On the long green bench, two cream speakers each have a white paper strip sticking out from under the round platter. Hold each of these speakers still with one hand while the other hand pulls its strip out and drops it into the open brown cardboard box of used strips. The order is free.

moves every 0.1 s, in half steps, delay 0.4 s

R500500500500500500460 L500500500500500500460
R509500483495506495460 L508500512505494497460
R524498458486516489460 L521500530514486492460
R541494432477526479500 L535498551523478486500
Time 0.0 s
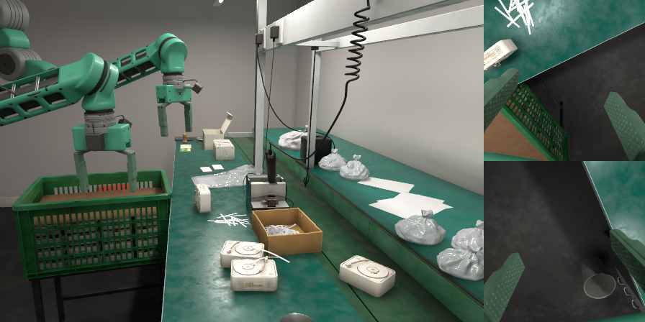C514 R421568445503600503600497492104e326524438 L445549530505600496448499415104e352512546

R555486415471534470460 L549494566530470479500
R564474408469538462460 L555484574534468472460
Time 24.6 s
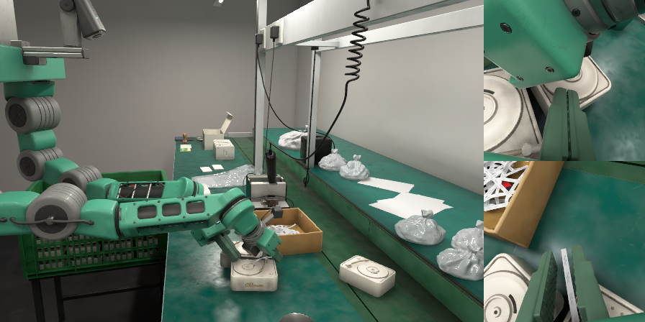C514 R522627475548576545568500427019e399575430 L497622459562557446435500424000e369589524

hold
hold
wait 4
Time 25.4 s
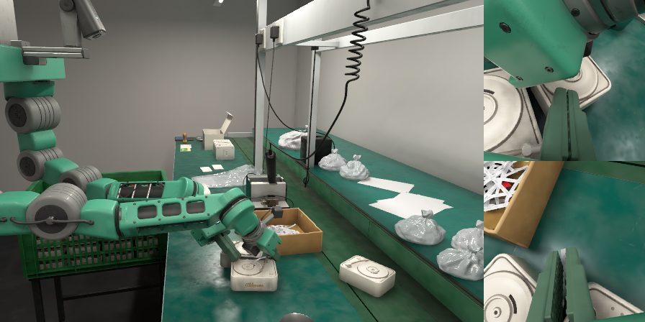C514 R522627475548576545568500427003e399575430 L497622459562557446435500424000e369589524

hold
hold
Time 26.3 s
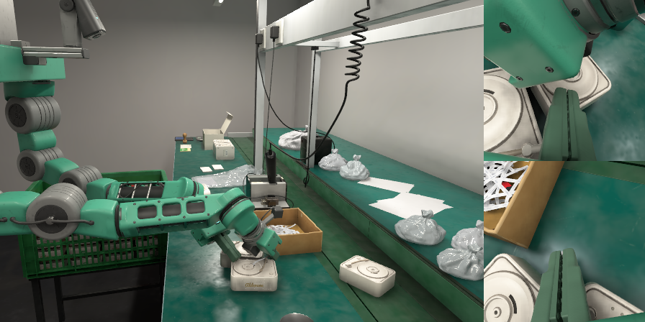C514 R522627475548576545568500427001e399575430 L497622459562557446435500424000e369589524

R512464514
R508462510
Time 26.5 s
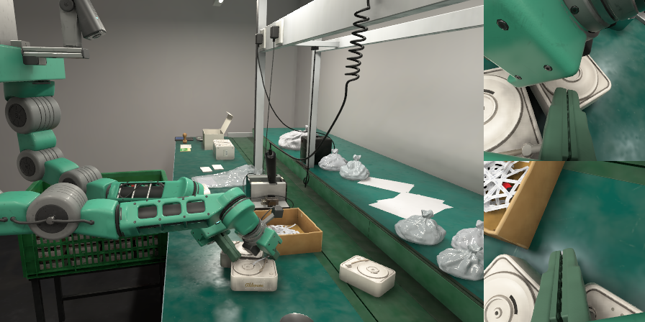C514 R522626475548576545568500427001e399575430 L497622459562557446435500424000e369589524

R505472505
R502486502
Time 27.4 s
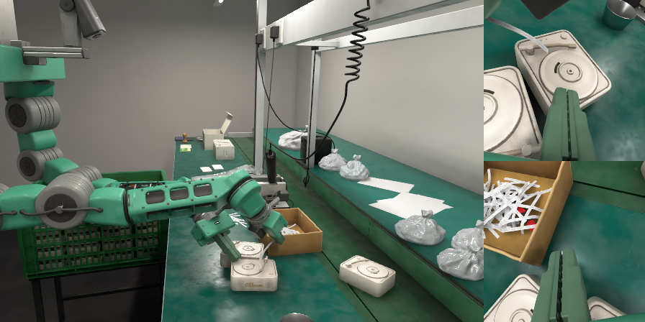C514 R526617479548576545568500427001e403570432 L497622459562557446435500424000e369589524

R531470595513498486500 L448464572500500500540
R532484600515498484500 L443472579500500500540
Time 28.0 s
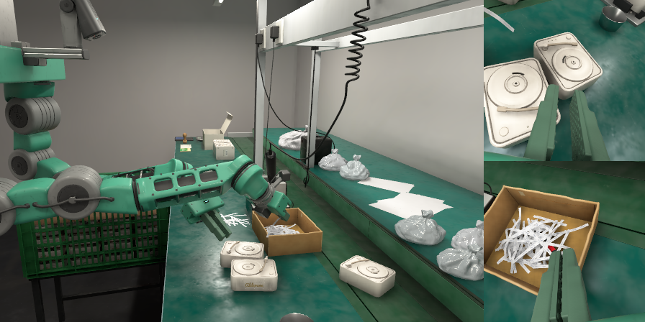C514 R532605497554567551569500428001e406567437 L487611471562557447435500424020e360591529

R523518575513500486500 L454486561
R518518554510500490500 L465490546
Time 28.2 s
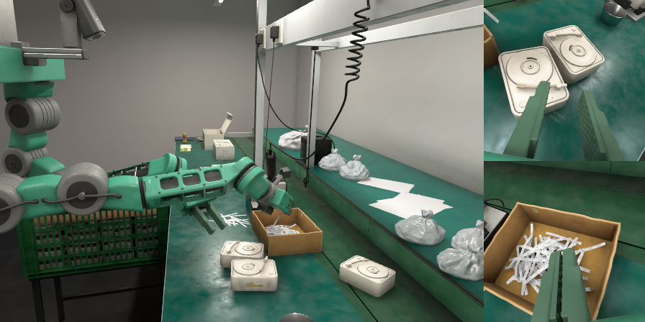C514 R535605507557560555570500428001e409566441 L482608479562558446435500424038e354592532

R511510527e512508514 L483494525e485498503
Re503510505
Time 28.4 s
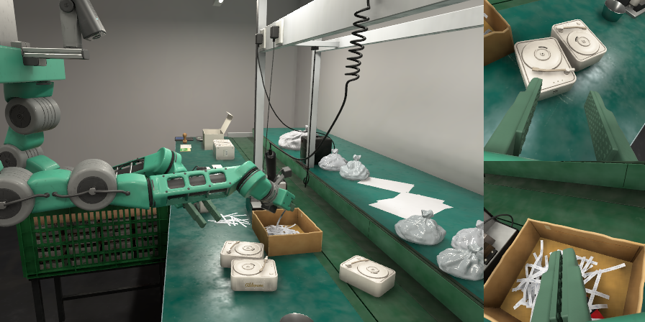C514 R539606518560554559570500428001e412564445 L476606488562558446435500424050e348593535

hold
hold
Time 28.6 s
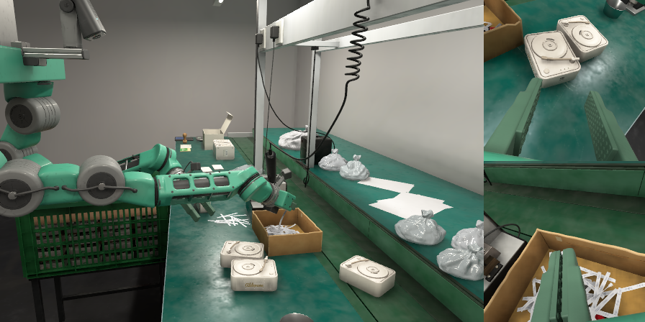C514 R541608525562549561570500428001e415563449 L471605494562557447435500424050e342593536

L498500500
R500502500
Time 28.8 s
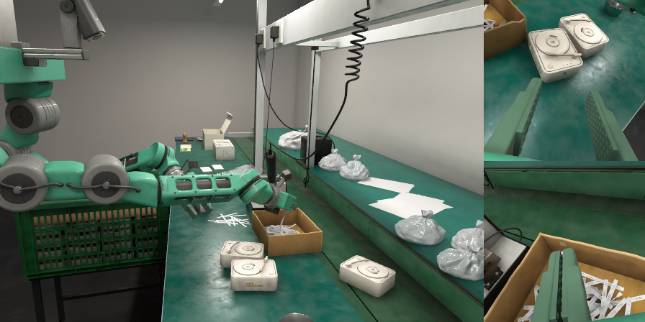C514 R542608527563547562570500428001e417563451 L470604496562557447435500424050e340593537

hold
R500502500
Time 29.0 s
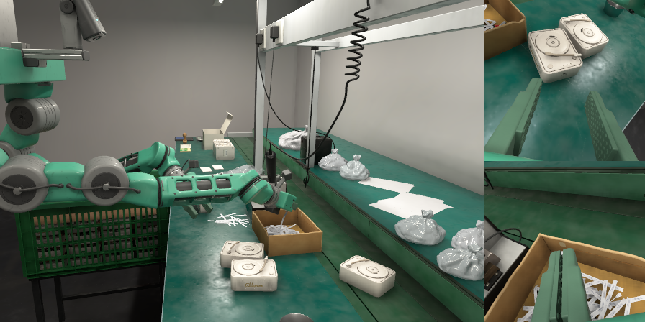C514 R542608527563547562570500428001e416564451 L470604496562558446435500424050e340593537

hold
hold
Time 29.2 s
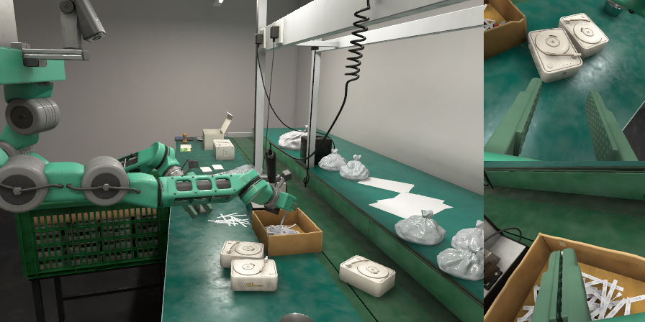C514 R542609527563547562570500428001e416564451 L470604496562558446435500424050e340593537

hold
R502500500500500500540
R502500500500500500540
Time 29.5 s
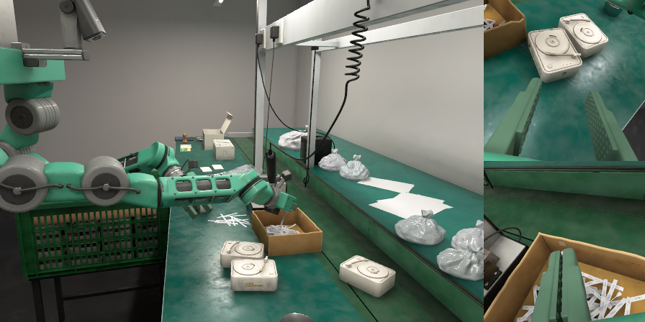C514 R542609527563547562570500428001e416564451 L470604496562558446435500424050e340593537

R500500500500500498540
R498500500500500500540
R498502500500500500540
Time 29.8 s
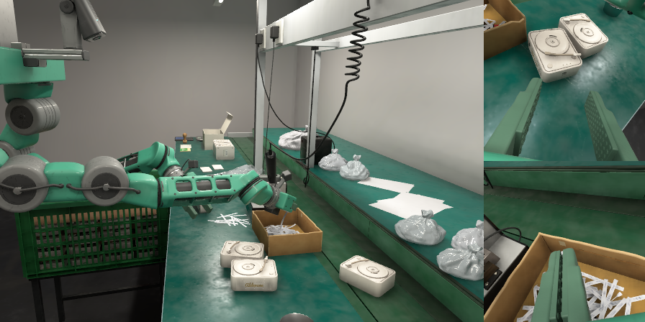C514 R542609527563547562570500428001e416564451 L470604496562558446435500424050e340593537

R502498500500500500534
hold
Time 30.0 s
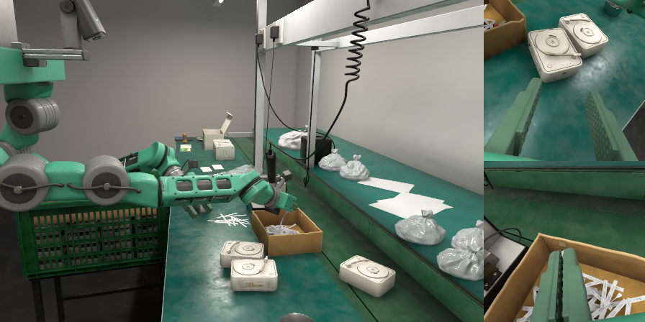C514 R542609527563547562570500428004e417564451 L470604496562558446435500424050e340593537

hold
hold
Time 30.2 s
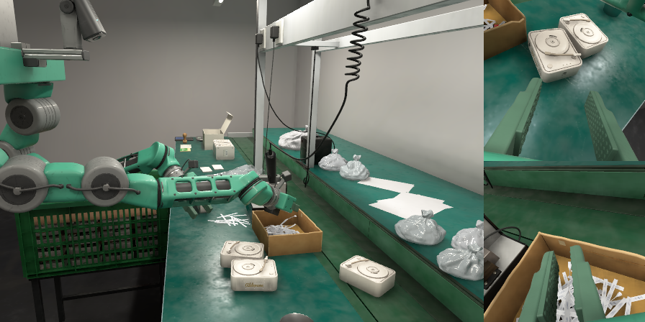C514 R542609527563547562570500428020e416564451 L470604496562558446435500424050e340593537

hold
hold
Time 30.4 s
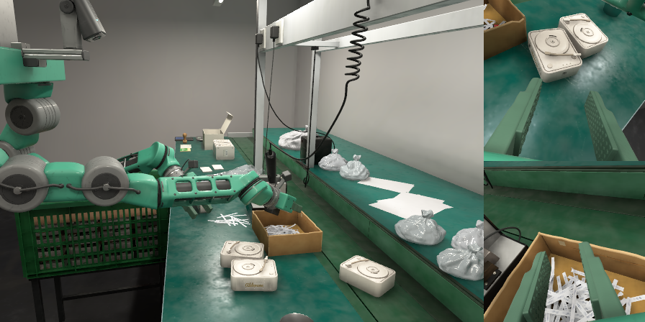C514 R542609527563547562570500428038e416564451 L470604496562558446435500424050e340593537

hold
hold
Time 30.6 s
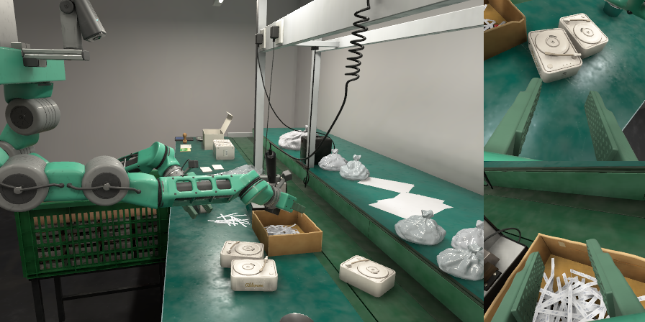C514 R542609527563547562570500428050e417564451 L470604496562558446435500424050e340593537

hold
R493492495
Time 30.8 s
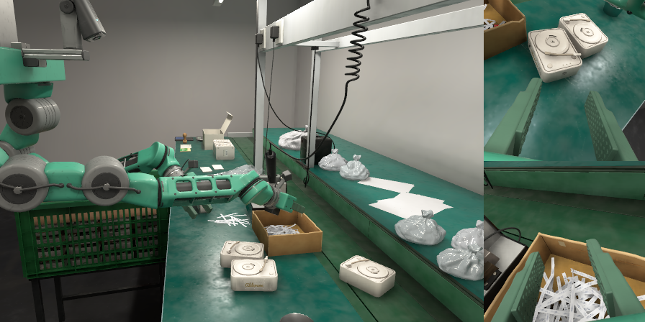C514 R542609527563547562570500428050e417564451 L470604496562558446435500424050e340593537

R483482483
R469472468
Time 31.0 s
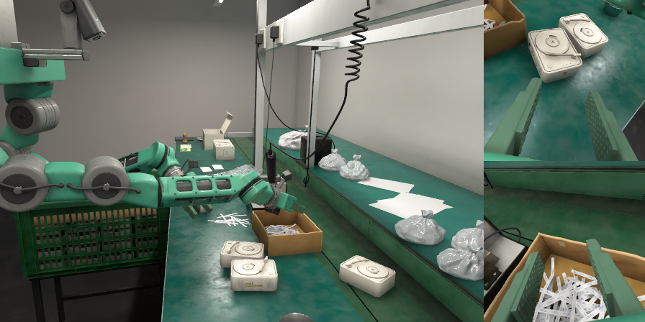C514 R542609527563547562570500428050e417564451 L470604496562558446435500424050e340593537

R455462457
R447456447
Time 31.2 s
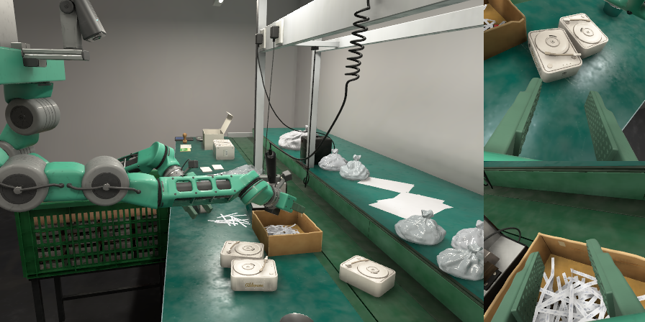C514 R542609527563547562570500428050e417564451 L470604496562558446435500424050e340593537

R440456440
R433458433
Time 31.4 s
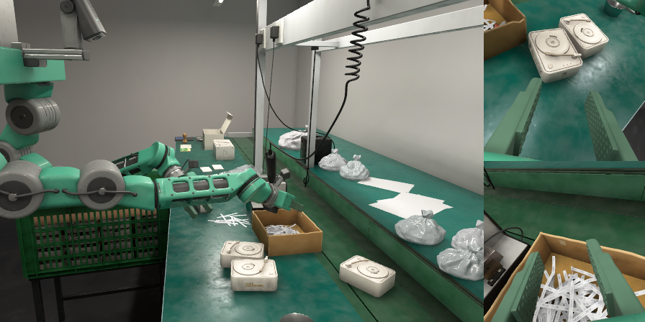C514 R540606525563547561570500428050e414566449 L470604496562558446435500424050e340593537

R429458432e430542459 Le500498500
R431460432e462524477 Le502506500
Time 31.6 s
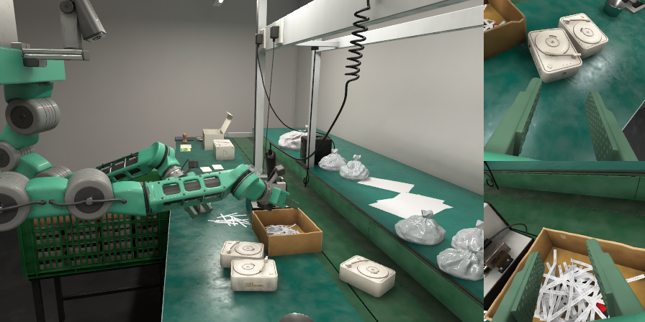C514 R535602520564547561570500428050e409571446 L470604496562558446435500424050e340593537

R443466445
R459474458
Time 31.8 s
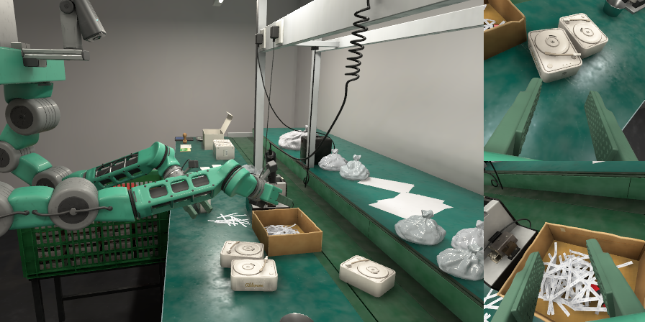C514 R528598514564547561570500428050e402575442 L470604496562558446435500424050e340593537

R477488480
hold
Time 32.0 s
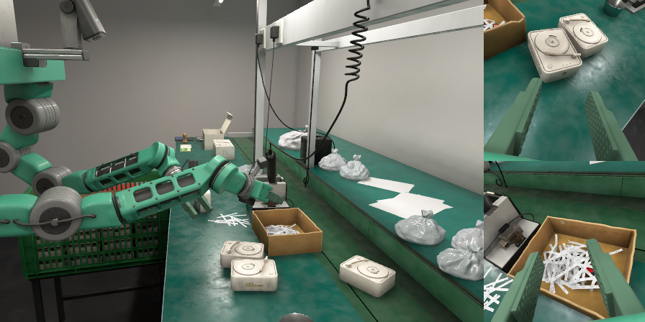C514 R521593506564547561569500428050e394579438 L470604496562558446434500424050e340593537

hold
R502500500
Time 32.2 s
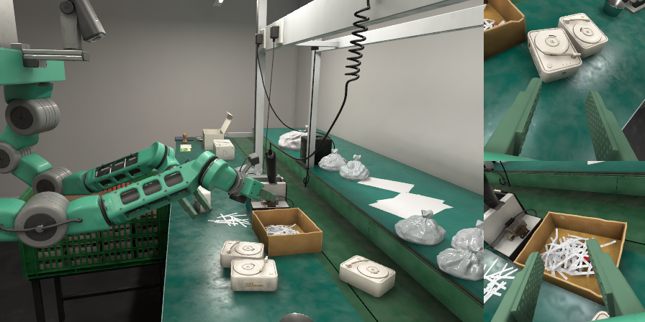C514 R514590500564547561569500428050e386582433 L470604496562558446435500424050e340594537

hold
hold
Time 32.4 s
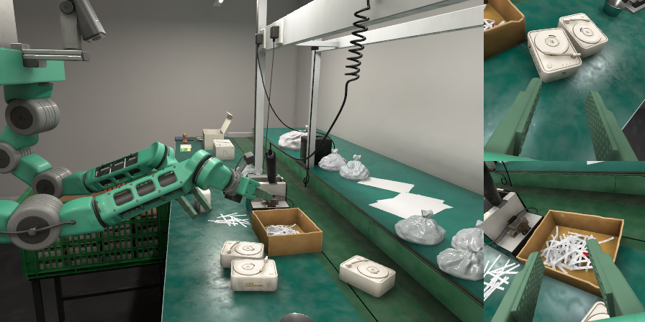C514 R513589499564547561570500428050e386582433 L470604496562558446435500424050e340594537

hold
R500500500
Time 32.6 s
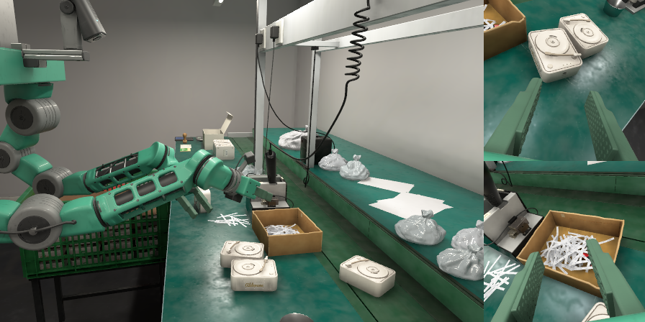C514 R514589499563547561570500428050e386582433 L470604496562558446435500424050e340594537

hold
hold
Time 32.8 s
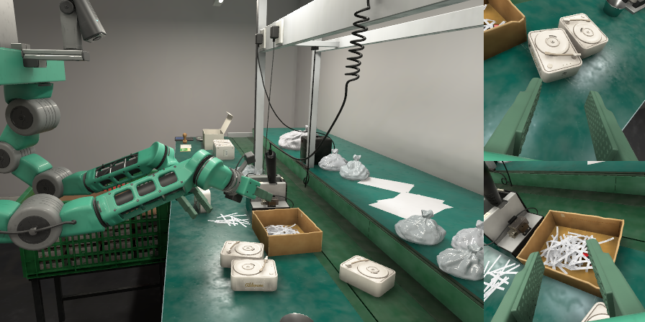C514 R513589499563547561570500428050e386582433 L470604496562558446435500424050e340594537

hold
hold
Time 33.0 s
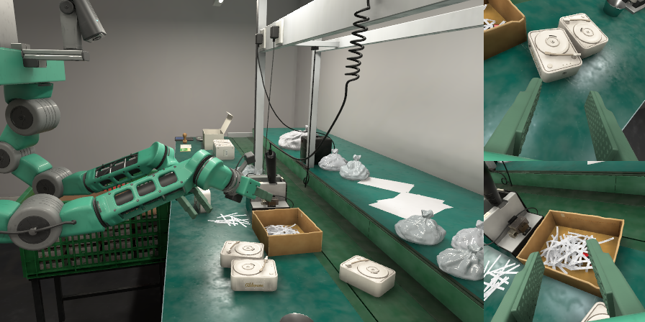C514 R514589499563547561570500428050e386582433 L470604496562558446435500424050e340594537

hold
hold
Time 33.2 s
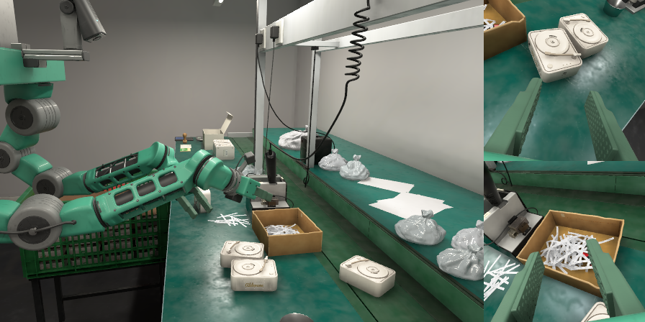C514 R513589499563547561570500428050e386582433 L470604496562558446435500424050e340594537

hold
hold
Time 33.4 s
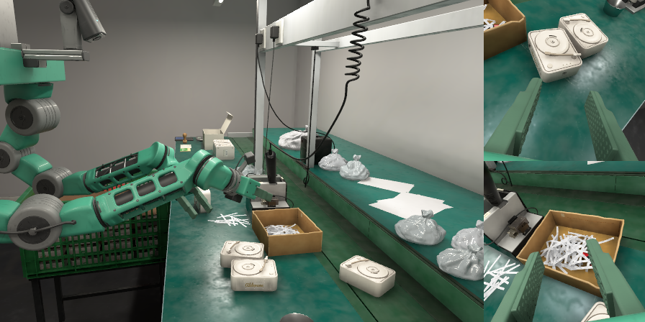C514 R513589499563547561570500428050e386582433 L470604496562558446435500424050e340594537

done
